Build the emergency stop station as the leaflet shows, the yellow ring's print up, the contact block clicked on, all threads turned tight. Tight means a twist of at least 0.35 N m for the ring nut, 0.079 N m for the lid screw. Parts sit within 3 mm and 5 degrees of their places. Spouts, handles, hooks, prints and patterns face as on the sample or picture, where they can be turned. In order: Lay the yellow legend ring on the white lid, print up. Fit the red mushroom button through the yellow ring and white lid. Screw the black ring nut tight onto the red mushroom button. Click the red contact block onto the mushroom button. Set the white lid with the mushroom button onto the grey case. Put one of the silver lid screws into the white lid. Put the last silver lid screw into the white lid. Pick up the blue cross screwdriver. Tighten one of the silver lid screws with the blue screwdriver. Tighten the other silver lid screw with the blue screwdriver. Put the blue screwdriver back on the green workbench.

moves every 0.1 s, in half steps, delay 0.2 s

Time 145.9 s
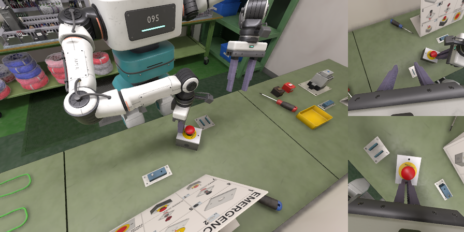C549 R512640352500600500470500405008e442577325 L566598371498592462402490481057e590523467

R500504500498500500508
R500502500500500500500
hold
hold
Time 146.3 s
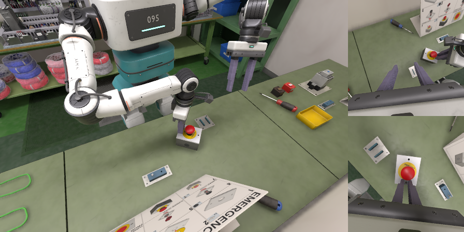C549 R512640352500600499470499405018e442577325 L566598371498592462402490481057e590523467

hold
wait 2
R500486500
R500470500
R500454500
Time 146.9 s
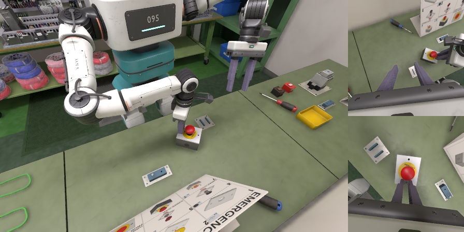C549 R512640352500600500470499405016e442576325 L566598371498592462402490481057e590523467

R497448494500500500509
R483462468
R464488441
R453512425500498500500
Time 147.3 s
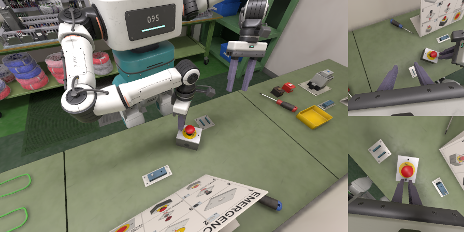C549 R512630350500600499470499405016e441572323 L566598371498592462402490481057e590523467

R450528417
R448532415498498500500
R448530415
R448526417500498500500
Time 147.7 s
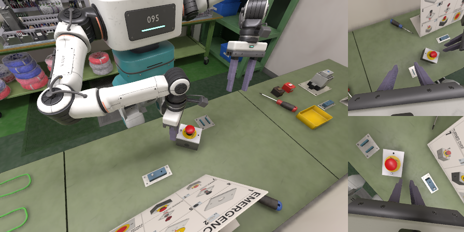C549 R501633334500600499471499404025e426572320 L566598371498592462402490481057e590523467

R451522421
R458518430500498500500
R464518439
R470518452500498500500
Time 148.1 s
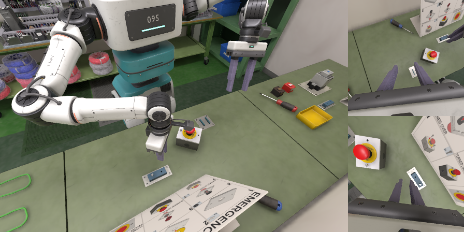C549 R490639316500600499472500404025e414571320 L566598371498592462402490481057e590523467

R476518463
R484518476
R492518487
hold
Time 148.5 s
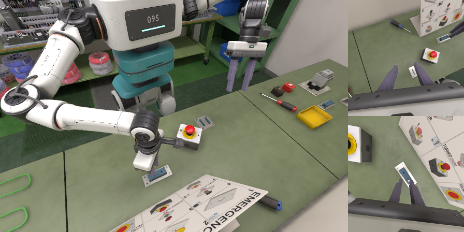C549 R484643306500600500474500404025e410572321 L566598371498592462402490481057e590523467

hold
hold
R500500500
R500502500
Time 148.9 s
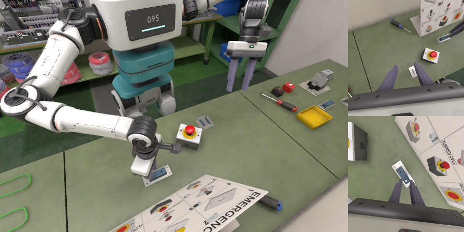C549 R484644305500600500474500404025e410572321 L566598371498592462402490481057e590523467

R502514500
R502526502
R500526502
R500520500
hold
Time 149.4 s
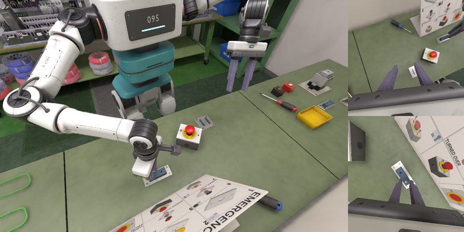C549 R484649305500600500474500404025e410574321 L566598371498592462402490481057e590523467

hold
R500500500500500500475
hold
hold
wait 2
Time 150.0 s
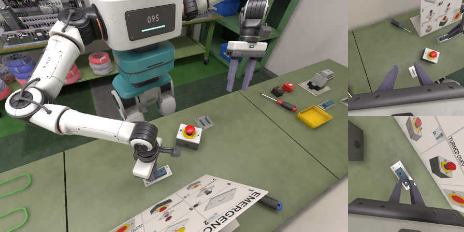C549 R484650305500600500474500404025e411574322 L566598371498592462402490481057e590523467

hold
hold
hold
R500486500
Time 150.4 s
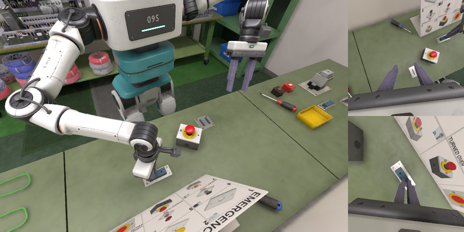C549 R484650305500600500474500404008e411574322 L566598371498592462402490481057e590523467

R500468502
R507450505
R516442510
R541448528502498502500
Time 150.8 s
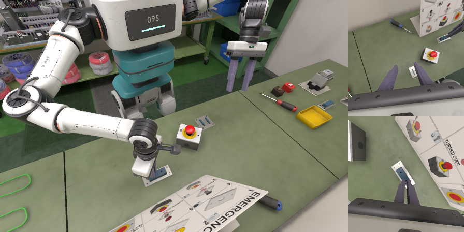C549 R484644306500600499474500404008e410572321 L566598371498592462402490481057e590523467

R565458548
R579468560
R584476567
R584484569502500500500
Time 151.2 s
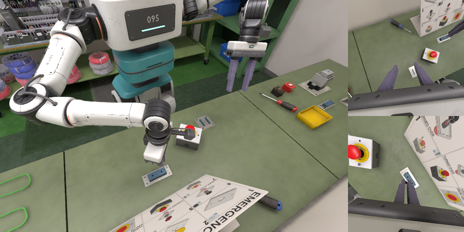C549 R497634315500600500474500403008e422570320 L566598371498593462402490481057e590523467

R584490569
R580492570
R578494566498500498500
R569500562
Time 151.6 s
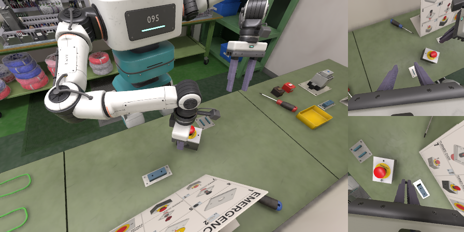C549 R515631330499600501474501403008e441570323 L566598371498593462402491481057e590523467

R560504555
R548510545
R536514535
R522518523498498498500
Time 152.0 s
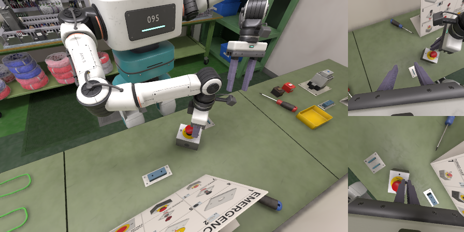C549 R528632342499600500474500403008e455570329 L566598371498593462402490481057e590523467

R512520510
R505512503
R502504502
hold
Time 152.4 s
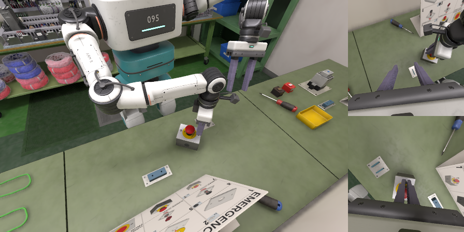C549 R531635346500600499475499403008e458572331 L566598371498592462402490481057e590523467

hold
R500506502
R501512504
R500514502
R500510500
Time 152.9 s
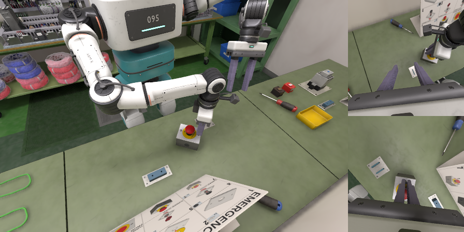C549 R532636346500600499475499403008e458572331 L566598371498592462402490481057e590523467

R498506500
hold
hold
hold
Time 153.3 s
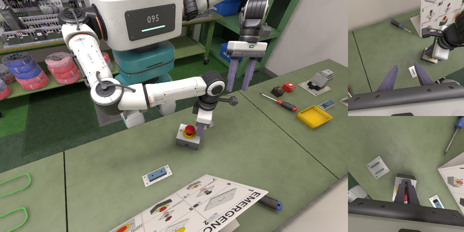C549 R532638346500600499475499403008e458573331 L566598371498592462402490481057e590523467

R502502500
R502506500
R500506498
hold
R502500498
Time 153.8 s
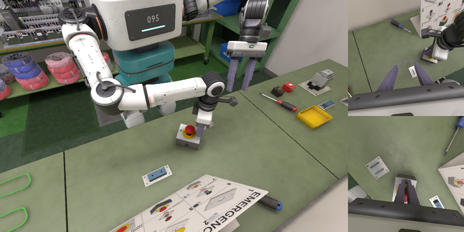C549 R532639346500600499475499403008e458573332 L566598371498592462402490481057e590523467

hold
R502500502
R503500504
R499500504
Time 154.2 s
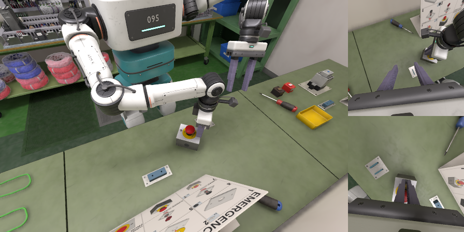C549 R532639346500600499475499403008e458573332 L566598371498592462402490481057e590523467

hold
R496502501
R496502499
R497502496
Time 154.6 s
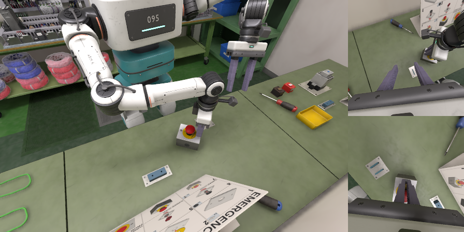C549 R532639346501600499475499403008e458574332 L566598371498592462402490481057e590523467

R499502496
R502502498
R502502502
R502500502
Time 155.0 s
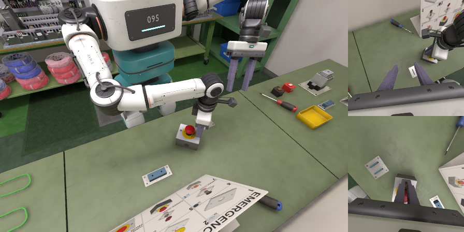C549 R531640346500600499475500403008e458574332 L566598371498592462402490481057e590523467

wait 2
R500500502
R500502502500500500510
R500504500500500500508
R500502500
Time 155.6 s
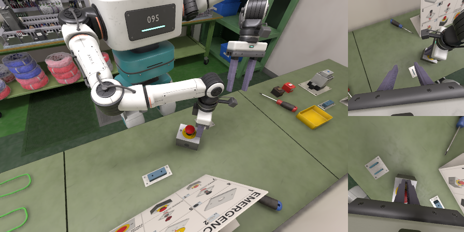C549 R532640346500600499475499403008e458574332 L566598371498592462402490481057e590523467

hold
hold
hold
hold
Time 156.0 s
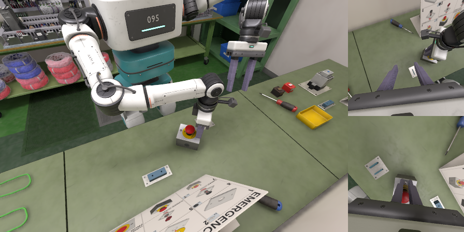C549 R532640346500600499475499403016e458574332 L566598371498592462402490481057e590523467

hold
R500488500
R500474500
R500464500
R500462500
R500468500
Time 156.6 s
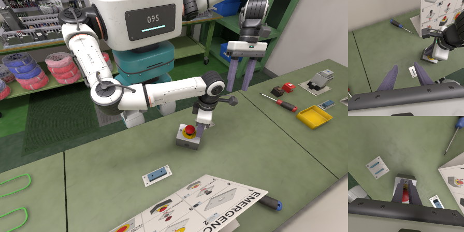C549 R532636346500600499475499403016e458572331 L566598371498592462402490481057e590523467

R500478500
R500488500
hold
hold
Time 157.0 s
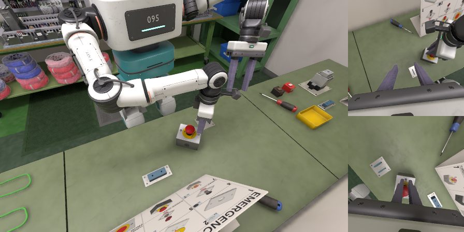C549 R532630346500600499475499403016e458569331 L566598371498592462402490481057e590523467

hold
B500500497
B500500490
B500500479
B501500467
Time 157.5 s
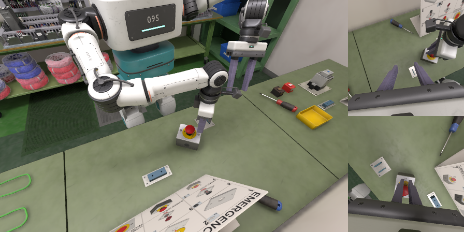C549 R531630346500600499475499403016e457569331 L565598370498592462402490482057e590523465

R498500498 L498500498 B501500457
R498500498502502500500 B501500448
B501500440
R498500498500500500500 B501500433
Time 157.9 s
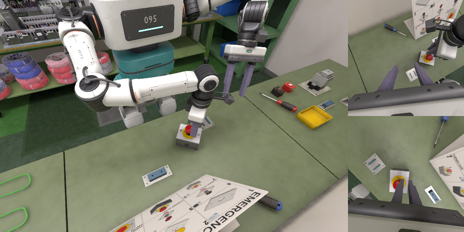C549 R521630338500600499464499407016e443569332 L557598359494592462401490492057e593523449

L500500498 B502500428
B502500425
B502500423
L498500500 B501500422
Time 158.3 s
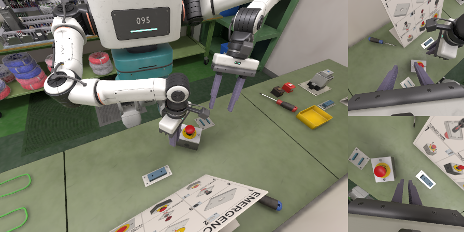C549 R498630328500600500445500416016e421569337 L539598340486593465401490513057e592523419

B501500423
B502500427
B502500432
L502500500 B501500438
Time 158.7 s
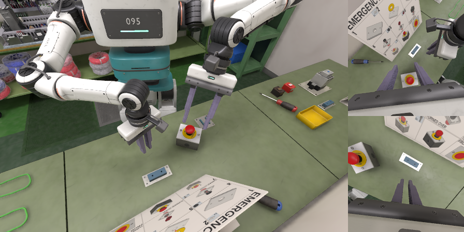C549 R471630322500600500427500432016e398569349 L513598324478593469407490536057e584523389

B501499446
R502500502 L502498502500500500500 B501500455
B501500465
B501500475
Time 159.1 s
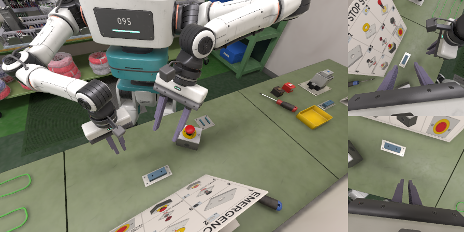C549 R450630321500600500416500446016e384569361 L492598316473593473415491552057e574523369

B500500486
R502500500 L502500502
hold
hold
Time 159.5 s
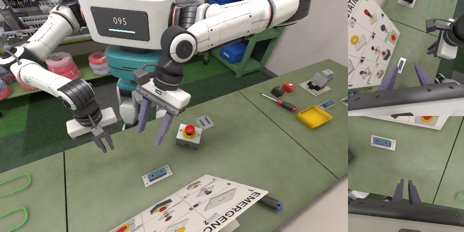C549 R442630322500600500413500452016e381569365 L484598314472593475419491558057e570523363

hold
hold
hold
L509498507500504498500
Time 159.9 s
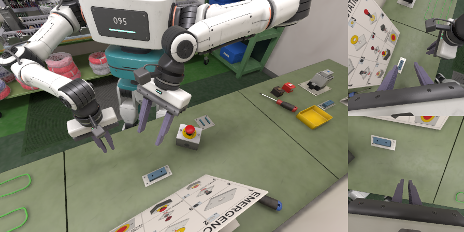C549 R443630322500600500413500451016e381569364 L484598315472593475419490557057e570523364

L520496513498510498500
L538492520497514496500
L555492526497518496474
L573496527497524494500
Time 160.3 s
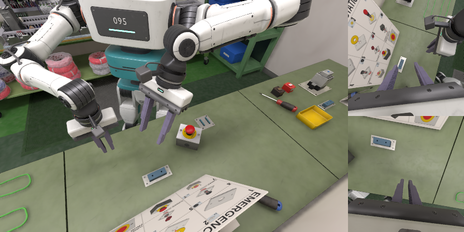C549 R443630322500600500413500451016e381569364 L487597317471593476422492561057e575525367

L585504525497530492500
L586508516496534490500
L582514509496536488500
L579518501496536488500
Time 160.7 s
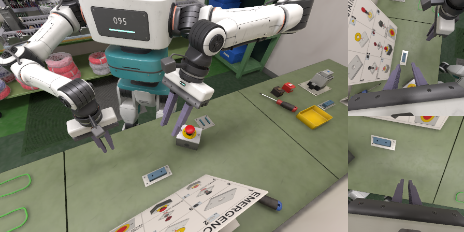C549 R443630322500600500413500451016e381569364 L504597322471593478435497576031e587537380

L576522496498536488500
L574526492498536488500
L571528488498536488500
L570532483498536490500
